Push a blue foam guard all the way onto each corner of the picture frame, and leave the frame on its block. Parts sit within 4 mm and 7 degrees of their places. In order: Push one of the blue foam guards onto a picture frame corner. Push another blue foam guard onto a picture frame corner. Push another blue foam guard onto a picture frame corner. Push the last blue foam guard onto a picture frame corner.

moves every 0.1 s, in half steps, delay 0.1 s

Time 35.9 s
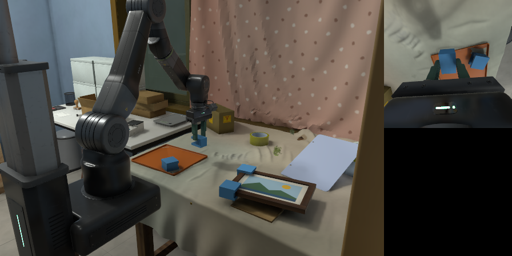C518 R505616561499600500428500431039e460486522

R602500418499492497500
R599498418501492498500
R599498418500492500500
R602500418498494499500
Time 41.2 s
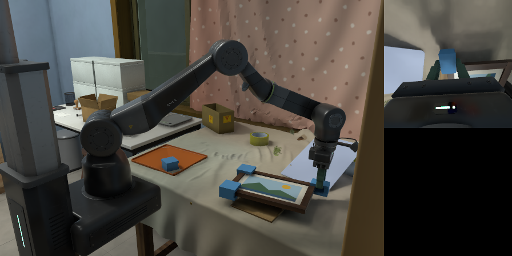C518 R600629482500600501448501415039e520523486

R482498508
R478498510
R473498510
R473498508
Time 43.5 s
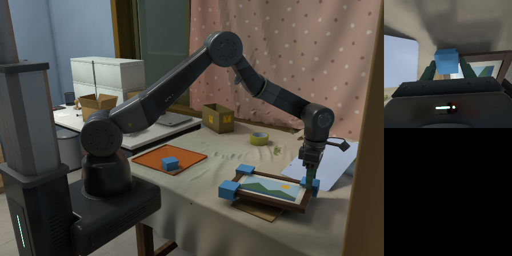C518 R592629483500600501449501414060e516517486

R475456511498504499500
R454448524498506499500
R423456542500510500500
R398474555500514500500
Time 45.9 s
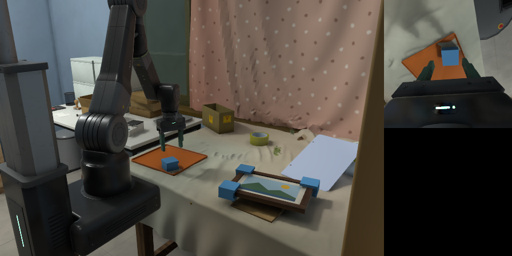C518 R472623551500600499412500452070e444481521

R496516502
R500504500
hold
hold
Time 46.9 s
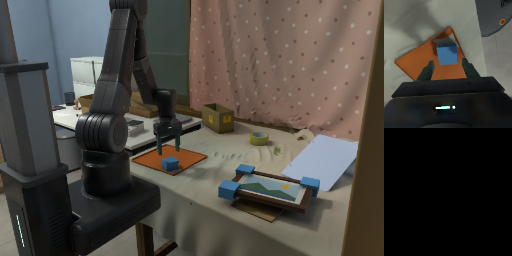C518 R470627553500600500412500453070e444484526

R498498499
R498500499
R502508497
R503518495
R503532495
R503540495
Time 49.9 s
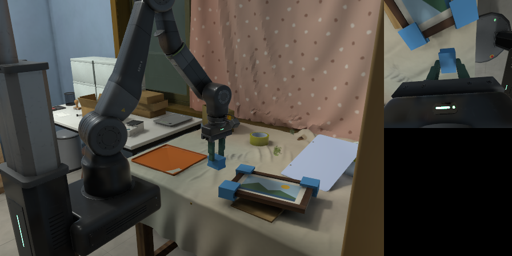C518 R518616506499600501426500433039e469479496

R598502408498486499500
R596502407498488499500
R596502407498488499500
R596500407498486499500
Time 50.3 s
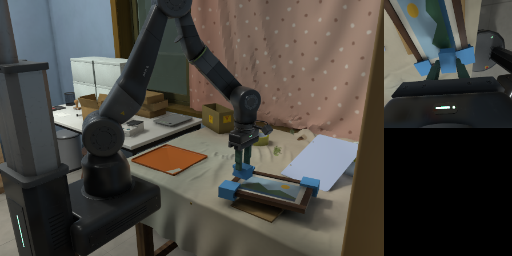C518 R538616487499600501432500426039e482484487

R598500408499486497500
R595500409499488497500
R595502409498488499500
R595502409498486499500
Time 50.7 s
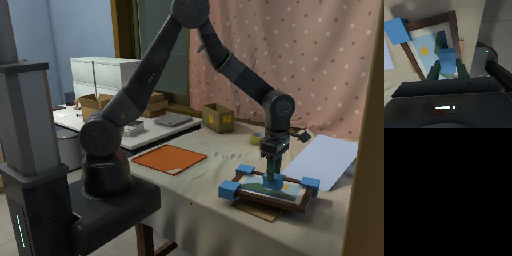C518 R559616467500600501440500420039e494492477

R594508411498486499500
R587518416498488499500
R563542437
R537558463501496498500
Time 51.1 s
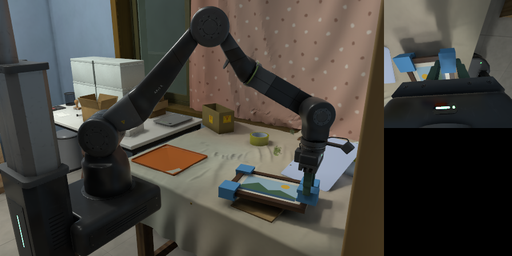C518 R579618448499600500448500415039e507504468

R515554486
R502536497
R497518501
R497504501
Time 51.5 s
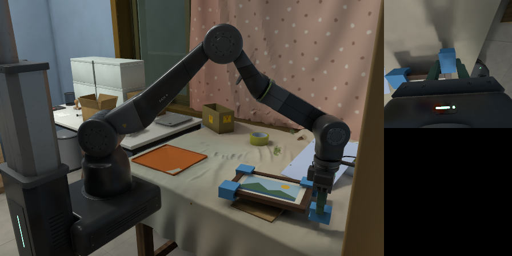C518 R584629443499600501449500414039e514513464

hold
hold
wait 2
R495498502
hold
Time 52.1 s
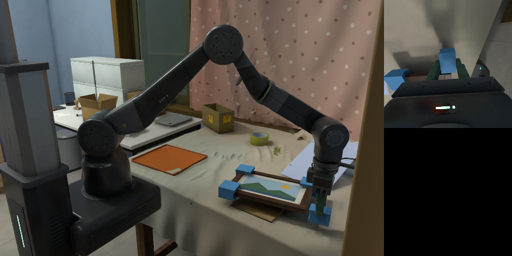C518 R584629443500600500449500414039e515513465

R497496501
hold
hold
R495498502
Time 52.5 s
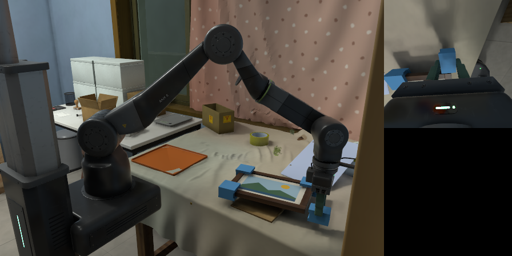C518 R584629443500600500449500414039e514513465

R490500506
R486500508
R483500509
R484498507
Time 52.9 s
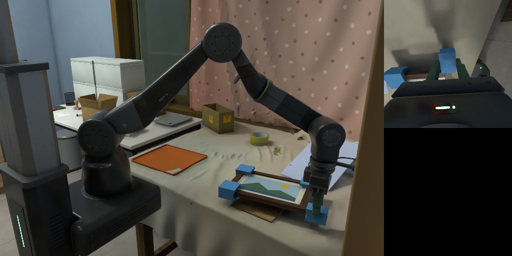C518 R582629444500600500449500414039e514512465

R490496506
R494498503
R494500503
R494498503
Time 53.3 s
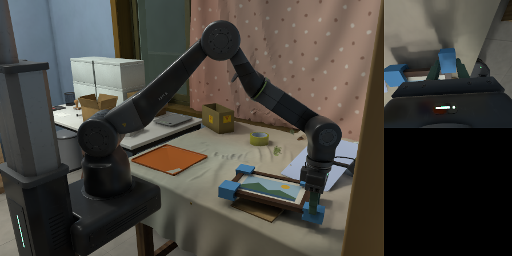C518 R580629445500600500449500414039e513510466

R494496503
R494496503
R492498502
R491498504
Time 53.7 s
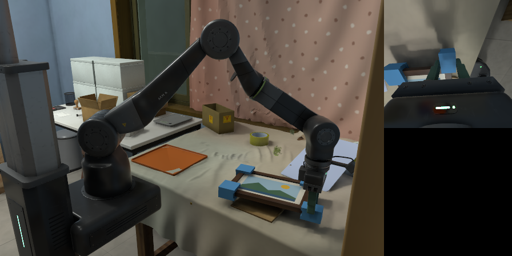C518 R579629446500600500449500414039e512510466

R491498504
hold
hold
hold
R492498502
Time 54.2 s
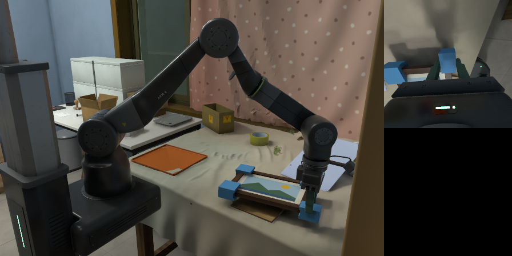C518 R578629446500600500449500414039e512509467

R488498505
R482498508
R477498512
R477498517
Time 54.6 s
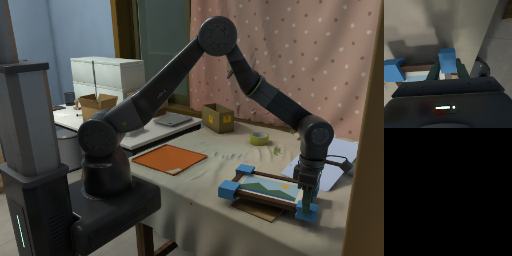C518 R576629448500600500449500414039e511508467

R478498518
R483498513
R488498509
R493498505
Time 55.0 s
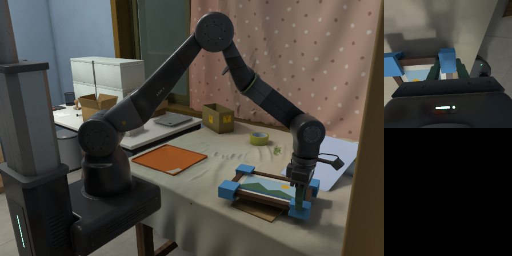C518 R572629451500600500449500414039e509505469

hold
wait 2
R497498501500500500521
hold
hold
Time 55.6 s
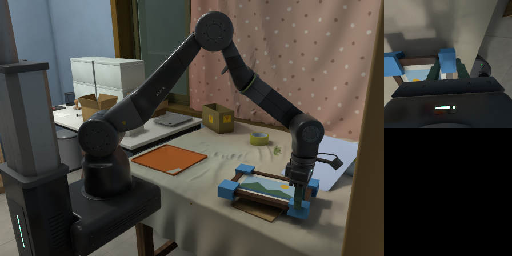C518 R572629451500600500449500414039e508505469

hold
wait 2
R499498502
R500498504500502500500
R502498505
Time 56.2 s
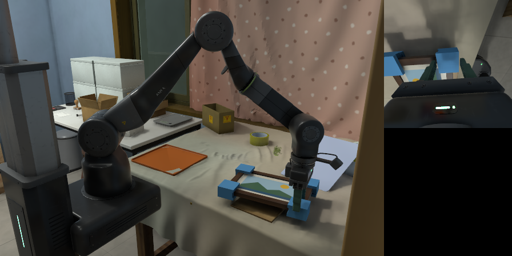C518 R572629452500600500449500414060e508505469

R503500506
hold
R501498503
R499490502500500500510
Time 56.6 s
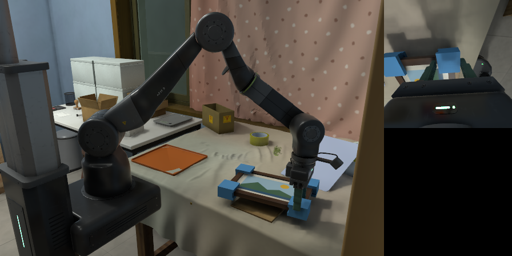C518 R573629453500600500449500414060e509505470

R497480501
R498458499
R496434500
R479414500
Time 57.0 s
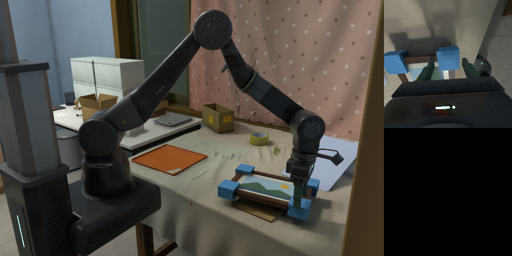C518 R573625453500600500449500414070e507503470

R453400501
R438404499500500500520
R437420501
R449442501
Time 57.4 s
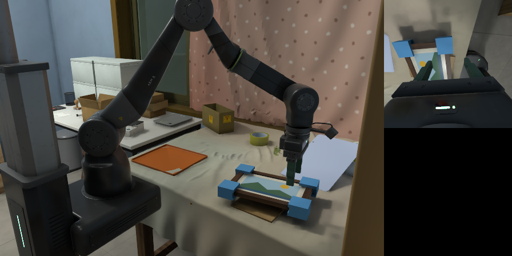C518 R565606453500600500449500414090e493490470

R465462501
R479480500
R490492501
hold
